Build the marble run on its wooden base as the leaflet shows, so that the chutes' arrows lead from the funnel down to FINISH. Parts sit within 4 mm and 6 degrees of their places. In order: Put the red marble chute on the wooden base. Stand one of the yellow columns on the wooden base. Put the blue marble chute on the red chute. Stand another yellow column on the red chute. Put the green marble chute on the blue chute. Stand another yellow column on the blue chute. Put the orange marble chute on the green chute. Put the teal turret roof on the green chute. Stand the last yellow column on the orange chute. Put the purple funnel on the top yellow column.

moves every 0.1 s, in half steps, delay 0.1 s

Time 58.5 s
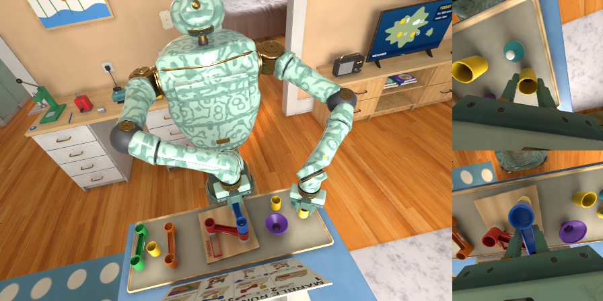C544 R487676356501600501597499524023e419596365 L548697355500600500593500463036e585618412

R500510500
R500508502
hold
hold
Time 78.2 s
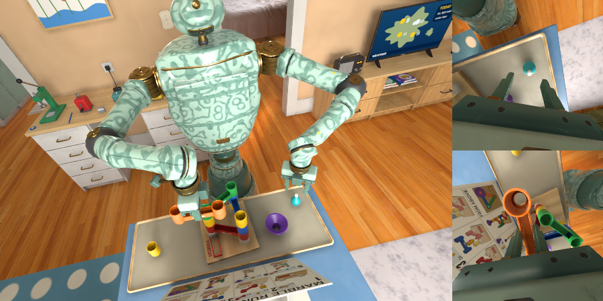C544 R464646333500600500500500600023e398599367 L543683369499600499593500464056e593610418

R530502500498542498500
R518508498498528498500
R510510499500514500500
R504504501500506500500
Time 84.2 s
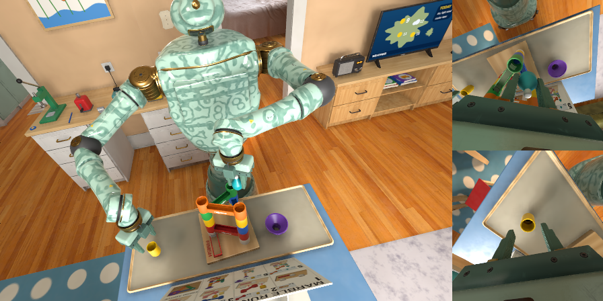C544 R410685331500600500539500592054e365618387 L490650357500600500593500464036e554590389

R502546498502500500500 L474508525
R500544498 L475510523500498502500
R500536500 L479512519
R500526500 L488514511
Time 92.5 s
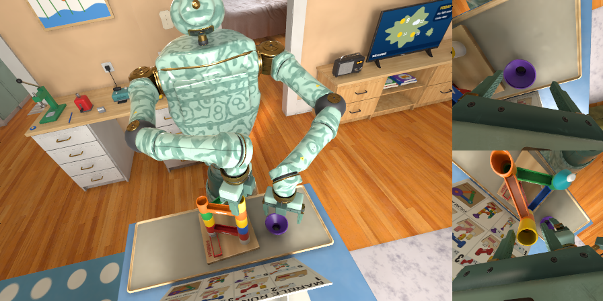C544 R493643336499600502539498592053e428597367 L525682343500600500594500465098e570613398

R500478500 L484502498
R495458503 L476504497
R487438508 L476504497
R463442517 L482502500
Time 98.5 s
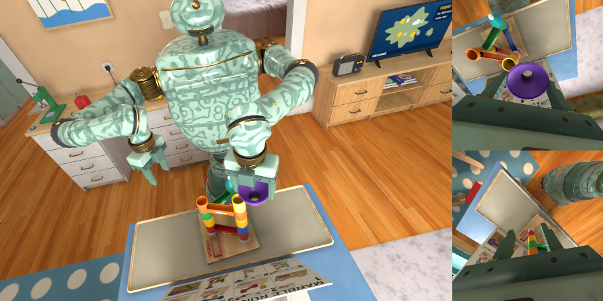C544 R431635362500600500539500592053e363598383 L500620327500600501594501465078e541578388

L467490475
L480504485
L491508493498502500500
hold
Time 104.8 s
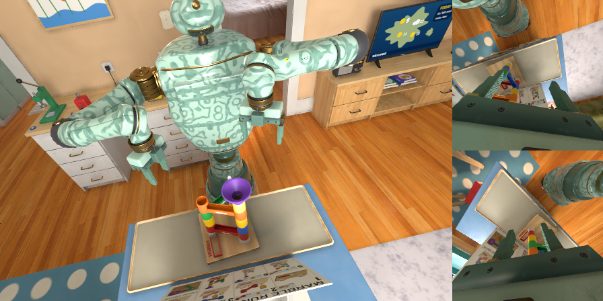C544 R431634362500600500539500592053e363598383 L513619375500600500594500465095e578570406

done
